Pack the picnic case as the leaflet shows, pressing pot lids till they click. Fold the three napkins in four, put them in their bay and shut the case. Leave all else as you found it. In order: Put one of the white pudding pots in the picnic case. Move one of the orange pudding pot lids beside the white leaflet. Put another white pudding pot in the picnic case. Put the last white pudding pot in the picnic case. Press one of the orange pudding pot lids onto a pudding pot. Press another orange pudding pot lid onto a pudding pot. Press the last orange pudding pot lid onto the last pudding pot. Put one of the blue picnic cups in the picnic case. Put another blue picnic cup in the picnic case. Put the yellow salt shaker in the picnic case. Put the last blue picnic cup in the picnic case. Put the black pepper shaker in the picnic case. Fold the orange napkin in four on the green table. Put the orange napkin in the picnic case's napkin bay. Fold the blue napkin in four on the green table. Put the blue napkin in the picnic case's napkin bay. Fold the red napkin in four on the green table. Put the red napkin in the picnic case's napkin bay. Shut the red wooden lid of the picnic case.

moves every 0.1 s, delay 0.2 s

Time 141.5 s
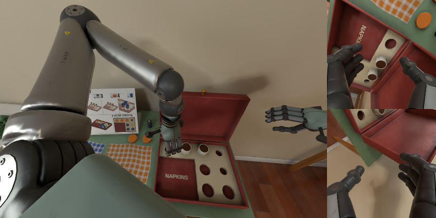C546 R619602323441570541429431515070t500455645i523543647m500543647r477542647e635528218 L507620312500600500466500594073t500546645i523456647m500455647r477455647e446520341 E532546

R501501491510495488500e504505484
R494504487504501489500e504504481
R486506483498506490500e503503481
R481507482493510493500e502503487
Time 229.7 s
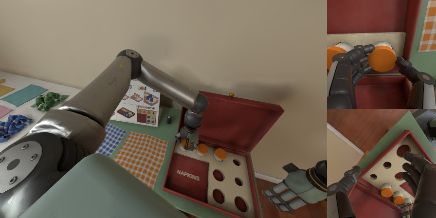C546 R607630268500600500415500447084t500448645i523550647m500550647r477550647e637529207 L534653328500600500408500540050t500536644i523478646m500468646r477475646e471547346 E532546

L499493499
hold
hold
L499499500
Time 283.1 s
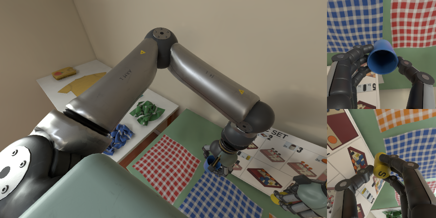C546 R608630263494600506423499436029t500477645i523505646m500523647r477506647e638535193 L555629293500600500436500577050t500536645i523476647m500468646r477479646e498530332 E532546

hold
hold
R498498501 L499499501
hold
R498499500
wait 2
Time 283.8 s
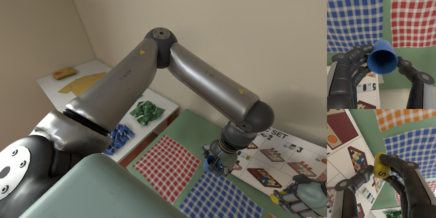C546 R608630263494600506423499436029t500477645i523505646m500523647r477506647e638535194 L555629293500600500437501577050t500536645i523476647m500468646r477479646e498530332 E532546

B500499499
B500495497
B500489494
B500483491
B500477488
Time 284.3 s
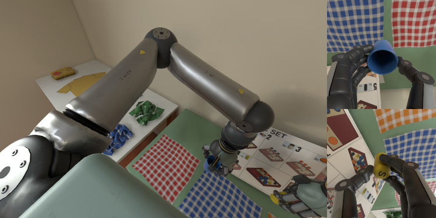C546 R609630262494600506423499436029t500477645i523505646m500523647r477506647e639535193 L555629293501600499437501577050t500536645i523476647m500468646r477479646e499529331 E532546

B500471484
B500466481
B500461478
B499457476
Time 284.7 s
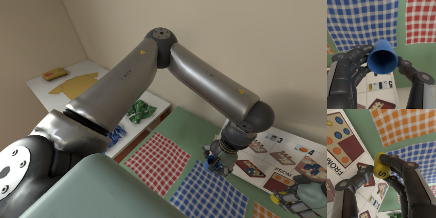C546 R609630263494600506423499436029t500477645i523505646m500523647r477506647e639535193 L555629293500600499437501577050t500536645i523476647m500468646r477479646e499530331 E532546

B499452474
B499448471
B499445469
B499442468
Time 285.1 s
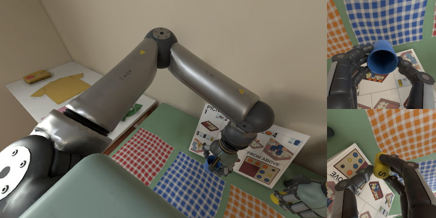C546 R609630263494600506423499436029t500477645i523505646m500523647r477506647e639535193 L555629293500600499437501577050t500536645i523476647m500468646r477479646e499530331 E532546

B499440467
B499437465
B498437464
B498435464
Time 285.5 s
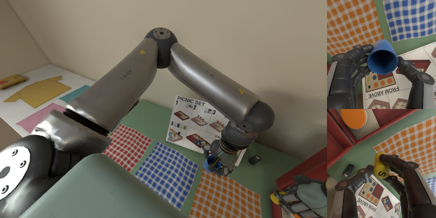C546 R608630263494600506423499436029t500477645i523505646m500523647r477506647e638535193 L555629293500600499437501577050t500536645i523476647m500468646r477479646e498530331 E532546

L498499499 B498435464
B499434463
B499436464
B499437465
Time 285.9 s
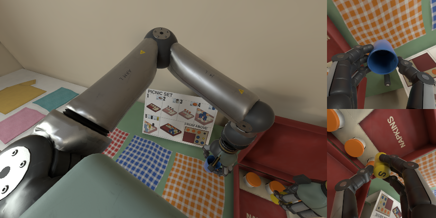C546 R608630263494600506423499436029t500477645i523505646m500523647r477506647e638535193 L555629293500600500437500577050t500536645i523476647m500468646r477479646e498530332 E532546

B498439466
B498440466
B499443468
B499445469
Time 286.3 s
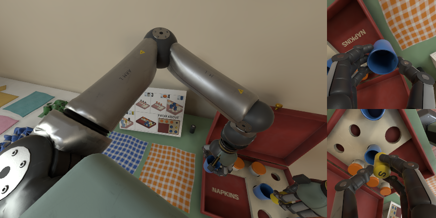C546 R608630263494600506423499436029t500477645i523505646m500523647r477506647e638535194 L554629293500600500436500577050t500536645i523476647m500468646r477479646e497530332 E532546

B499450472
B499454474
R497498500500500499500 B500459477
B500462479
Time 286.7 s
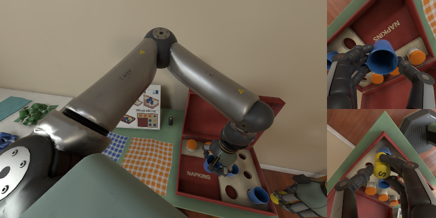C546 R608630263494600507423499436029t500477645i523505646m500523647r477506647e637535194 L554629293500600500437500577050t500536645i523476647m500468646r477479646e496530332 E532546

B500468483
B500472485
B500479488
Ri500501500m500491497r500498499 B500485491
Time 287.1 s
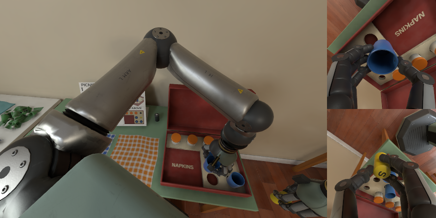C546 R608630263494600507423500436029t500477645i523505646m500523647r477506647e638534194 L554629293500600500437500577050t500536645i523476647m500468646r477479646e497530332 E532546

B500490494
hold
hold
hold
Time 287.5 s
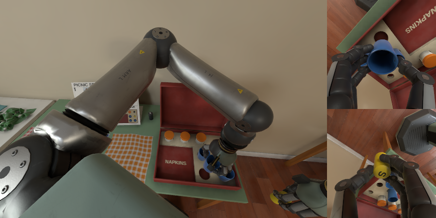C546 R608630263494600507423500436029t500477645i523505646m500523646r477506647e638534194 L554629293500600500437500577050t500536645i523476647m500468646r477479646e497530333 E532546

hold
hold
hold
hold
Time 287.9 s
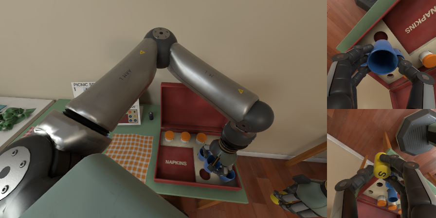C546 R608630263494600506423500436029t500477645i523505646m500523646r477506647e638535194 L555629293500600500437501577050t500536645i523476647m500468646r477479646e498530332 E532546

hold
hold
L498504499
L499510498
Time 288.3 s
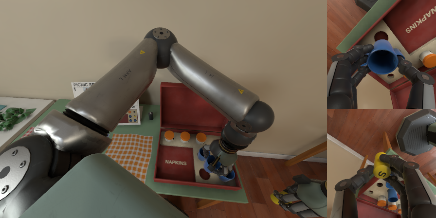C546 R608630263494600506423500436029t500477645i523505646m500523646r477506647e638534194 L555629293500600500437501577050t500536645i523476647m500468646r477479646e498530332 E532546

L499516497
L498520497
L498520497
L498519498
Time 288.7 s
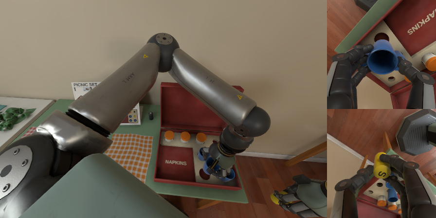C546 R608630263494600506423500436029t500477645i523505646m500523646r477506647e638535194 L555636292500600500437500577050t500536645i523476647m500468646r477479646e500534332 E532546

L498517498
L498514498
L499511499
L499509500
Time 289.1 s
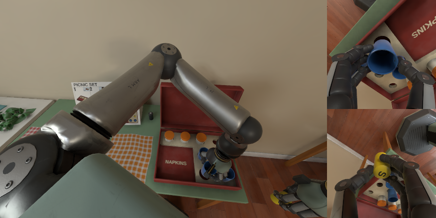C546 R608630263494600506423500436029t500477645i523505646m500523646r477506647e638534194 L555643291500600500436500577050t500536645i523476647m500468646r477479646e502539332 E532546

L498504500
hold
hold
L499499500
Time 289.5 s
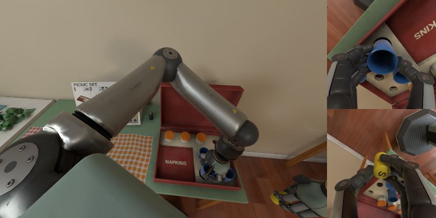C546 R608630263494600506423500436029t500477645i523505646m500523646r477506647e638534194 L555646291500600500436500577050t500536645i523476647m500468646r477479646e502541332 E532546

L499500500
L499503500
L499506499
L499506499
L498505500
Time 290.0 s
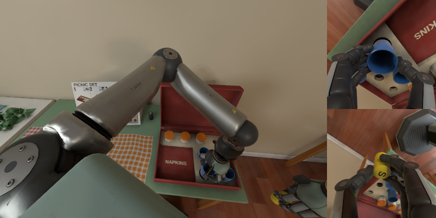C546 R608630263494600506423500436029t500477645i523505646m500523646r477506647e638534194 L555647292500600500436501577050t500536645i523476647m500468646r477479646e502542332 E532546

L498505500
L499506500
L499505499e503501498
L499505499
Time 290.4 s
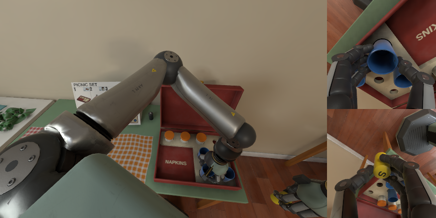C546 R608630263494600506423500436029t500477645i523505646m500523646r477506647e638534194 L555650292500600500437500577050t500536645i523476647m500468646r477479646e503544332 E532546

L499505500
L498505500
hold
hold
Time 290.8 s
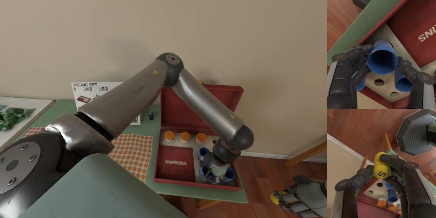C546 R608630263494600506423500436029t500477645i523505646m500523646r477506647e638535194 L555653292500600500436500577050t500536645i523476647m500468646r477479646e504545332 E532546

L499499499
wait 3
Lt500494499i500504499m500504499r500503499
Lt500499500i500501500m500501500r500501500
Lt500501500i500499500m500499500r500499500
Lr500499500
Lt500501500i500499500m500498500r500498500
Li500498500m500498500
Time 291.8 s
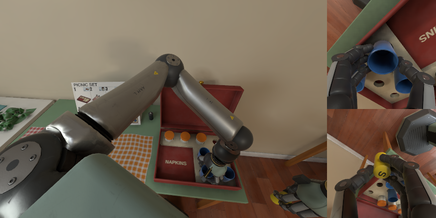C546 R608630263494600506423500436029t500477645i523505646m500523646r477506647e638535194 L555653291500600500436501577053t500538645i523475647m500467646r477478647e504545332 E532546

Lt500505500i500494500m500495500r500494500
Lt500509500i500486500m500492500r500486500
Lt500509500i500484500m500491500r500482500
Lt500506500i500488500m500494500
Lt500502500m500498500
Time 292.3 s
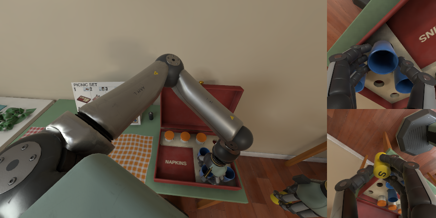C546 R608630263494600506423500436029t500477645i523505646m500523646r477506647e638535194 L555653292500600500436501577064t500543645i523467647m500461646r477469647e504545332 E532546

Lt500499500i500498500
Lt500498500
Lt500497500
hold
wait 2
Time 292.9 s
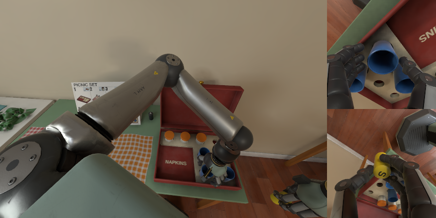C546 R608630263494600506423500436029t500477645i523505646m500523646r477506647e638535194 L555653292500600500436500577069t500544645i523458647m500458646r477458647e504545332 E532546

L499493500
L498486500
L496479501
L493475502
L487476505
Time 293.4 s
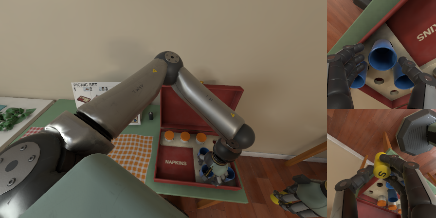C546 R608630263494600506423500436029t500477645i523505646m500523646r477506647e638535194 L554648292500600500436500577069t500544645i523458647m500458646r477458647e502542332 E532546

L480479510
L470485515e472487513
R498499501 L461490518e464489516
R495499505 L456492520e458493517
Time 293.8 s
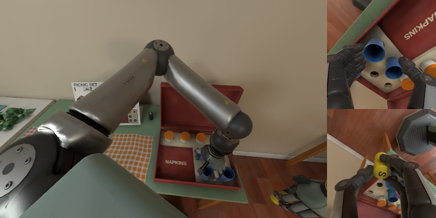C546 R608630263494600506423500436029t500477645i523505646m500523646r477506647e638535194 L546639296501600500436501577068t500544645i523458647m500458646r477458647e493536337 E532546

R492499512 L455493522e453493516
R488499519 L454494522
R485500525 L454493523
R483500527 L455494523
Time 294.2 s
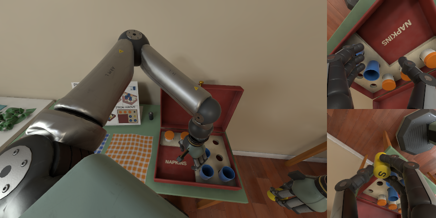C546 R606630268494600506423500436029t500477645i523505646m500523646r477506647e638532201 L527636306501600500437501577068t500544645i523458647m500458646r477458647e472532344 E532546

R483500528 L456496524500501501500
R482499529501501500500 L457499527e445500501
R482500530 L458500530500501500500e444502496
R482500529 L460502531500502500500e448506493
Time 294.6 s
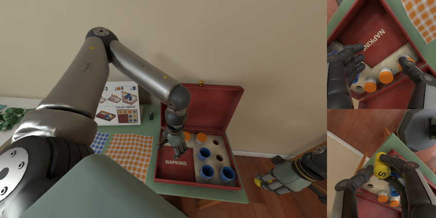C546 R599630280495600506423500437029t500477645i523505646m500523646r477506647e636530216 L508634316500600500437501578068t500544645i523458647m500458646r477458647e447532345 E532546

R482500528 L462503531e452508491
R482502528 L462504533501501501500
R481503527 L462504533501501500500
R481504526e485500532 L465503533500502500500
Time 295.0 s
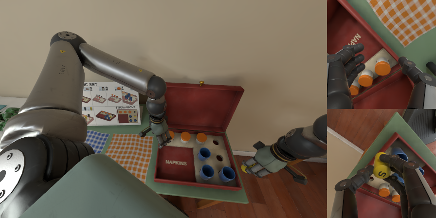C546 R591632293495600506422500437029t500477645i523505646m500523646r477506647e632529231 L491636331500600500439501579068t500544645i523458647m500458646r477458647e424535341 E532546

R481504525 L469503534
R482504524 L477504535501501501500
R484504521 L488504535501501501500
R489503516 L497505537501501500500e508498504
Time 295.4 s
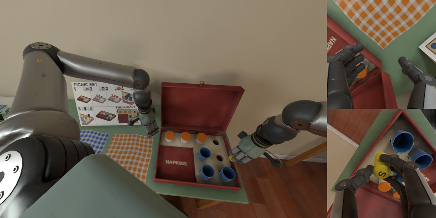C546 R583634305495600506423500437029t500477645i523505646m500523646r477506647e625530244 L478638346501600500441501581068t500544645i523458647m500458646r477458647e410540335 E532546

R492502510 L502505537501501500500
R496500505 L503504537
L504504537500501500500
R500499498 L504504537
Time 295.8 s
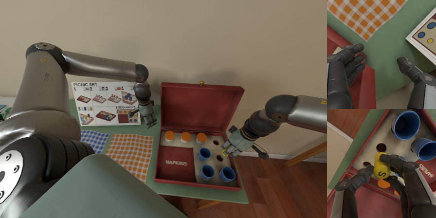C546 R579635310495600506423500437029t500477645i523505646m500523646r477506647e621531250 L477641363500600500442500581068t500544645i523458647m500458646r477458647e414540337 E532546

L504504536501501500500
L503504532
L502503528501501500500
L502501521
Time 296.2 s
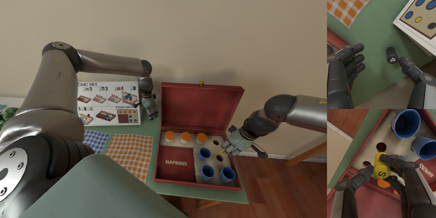C546 R579635310495600507423500437029t500477645i523505646m500523646r477506647e621531250 L478643380500600499443501582068t500544645i523458647m500458646r477458647e422541341 E532546

L502501513
L501500505
hold
hold
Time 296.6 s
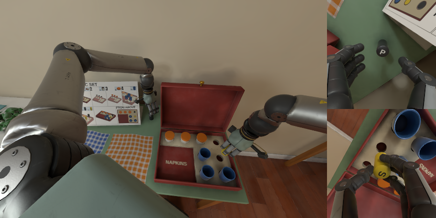C546 R579635310495600507423500437029t500477645i523505646m500523646r477506647e621531250 L479644387500600500444500583068t500544645i523458647m500458646r477458647e427541342 E532546

hold
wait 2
R501500498 L501498498
R502500497 L502498497
hold
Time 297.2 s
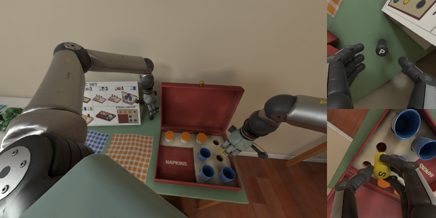C546 R579635310495600507423500437029t500477645i523505646m500523646r477506647e621531250 L479644387500600500444500583068t500544645i523458647m500458646r477458647e427541342 E532546

R501499498
hold
hold
R500505499 L500505499t500498500i500502500m500503500r500502500
R500513499 L500511500t500495500i500505500m500505500r500505500
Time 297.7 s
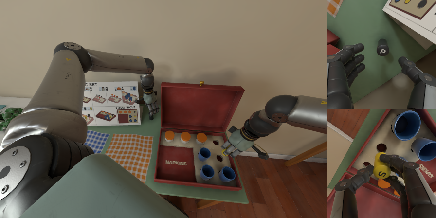C546 R579635310495600507423500437029t500477645i523505646m500523646r477506647e622531249 L479644386500600500444500583068t500544645i523458647m500458646r477458647e427541342 E532546

R500519500 L499515501
R500520500 L500516501t500495500i500505500m500505500r500505500
R500519499 L500516500t500495500i500505500m500505500r500504500e505516503
R500516499 L500514499t500498500i500501500m500501500r500501500
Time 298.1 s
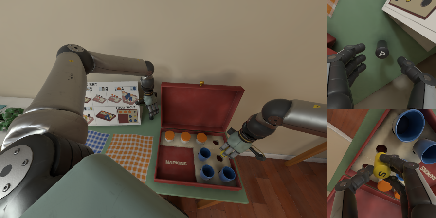C546 R579641310495600507423500437029t500477645i523505646m500523646r477506647e622536252 L479649387500600500444500583061t500540645i523462647m500462646r477462647e428544343 E532546

R500514498 L499512498t500493499i500504499m500503500r500504500
R500511498 L500509498t500498500i500501500m500501500r500502500
R500506498 L501505498t500495500i500503500m500503500r500503500
Lt500501500i500500501m500501500r500501500
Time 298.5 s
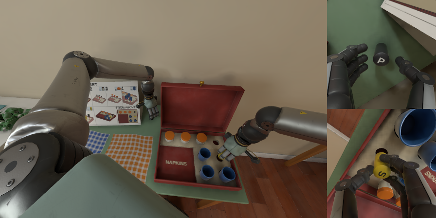C546 R579649310495600507423500437029t500477645i523505646m500523646r477506647e621540253 L479656387500600500444500583053t500536645i523466647m500465646r477465647e429549344 E532546

Lt500501500i500499500r500499500
Li500499500r500499500
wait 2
R501501499e498498502 Lt500497500i500504500m500503500r500504500
R501504499 Lt500495500i500505500m500505500r500505500
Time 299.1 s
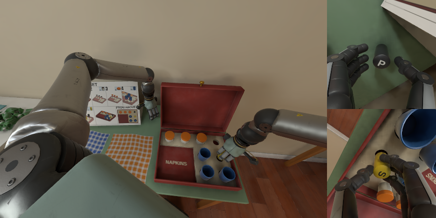C546 R579650310495600507423500437029t500477645i523505646m500523646r477506647e621540253 L479657387500600500444500583051t500535645i523466647m500466646r477466647e429549344 E532546

R500505499 Li500505500r500505500
R500505498 Lt500495500i500506500m500505500r500505500
R500503499 Lt500495500i500506500m500505500r500505500
R500503499 Lt500495500i500506500m500505500r500505500
